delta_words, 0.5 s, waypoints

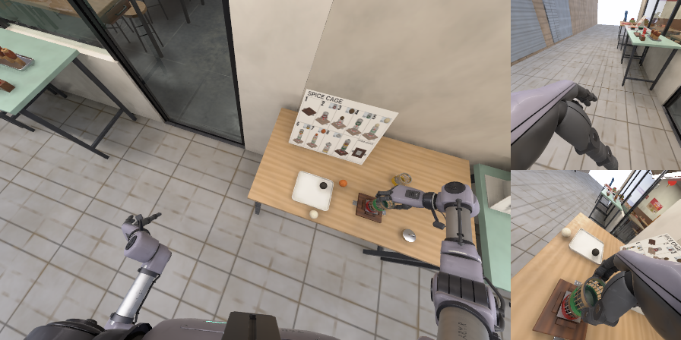R 574 772 145, 0 100 0, -87 0 50, 51, tips 15 13 124, 23 78 125, 5 79 125, -11 40 64, -27 38 58. L -465 764 83, -1 82 58, 98 -10 15, 96, tips 15 12 123, 26 -105 124, 5 -106 125, -16 -106 122, -40 -102 103. Base. Camera 903, 0 93 36, 100 0 0

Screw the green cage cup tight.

R right 0 cw 27 close 15t502530494i499484497m500484496r500501494l500500496 L right 0 B500500500
